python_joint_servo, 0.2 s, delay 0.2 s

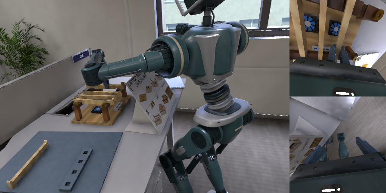R joints 90 43 -80 129 -84 98 -93, 327 -133 209, 0 0 -100, 0 -100 0, 110. L joints 74 63 -73 95 87 -81 71, 502 327 141, 14 -17 -98, 64 -73 22, 13. Torso joints 345. Base. Camera -617 766 605, 77 -48 -43, -56 -82 -9
right.servo_j([1.566, 0.757, -1.388, 2.260, -1.459, 1.712, -1.631])
right.gripper.move(0.110)
left.servo_j([1.291, 1.100, -1.282, 1.650, 1.525, -1.409, 1.244])
left.gripper.move(0.013)
torso.move(0.345)
base.move(0.000, 0.000, 0.000)

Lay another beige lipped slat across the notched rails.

left.servo_j([1.269, 1.093, -1.288, 1.641, 1.511, -1.384, 1.241])
left.gripper.move(0.007)
